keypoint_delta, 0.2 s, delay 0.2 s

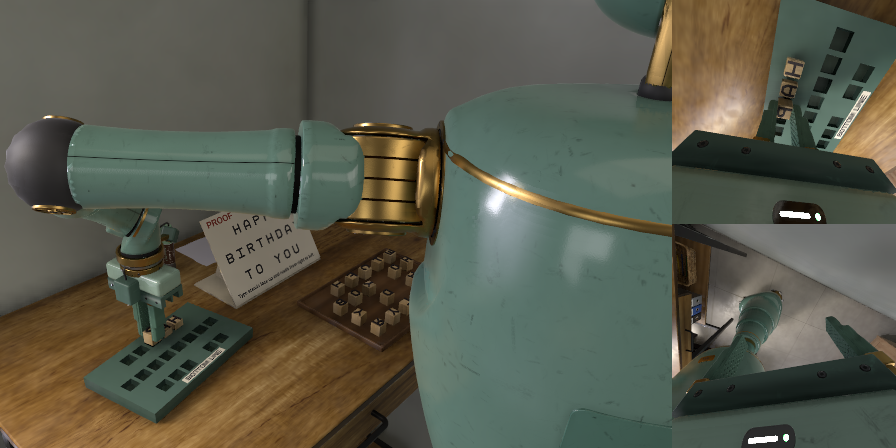R 619 326 743, 0 100 0, 100 0 -8, 110. L -280 598 771, 0 100 0, 87 0 -49, 19. Base. Camera 643, 1 46 89, 100 -3 0

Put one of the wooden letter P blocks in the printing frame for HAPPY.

R500500500 L500507500483500510516500492 B500500500
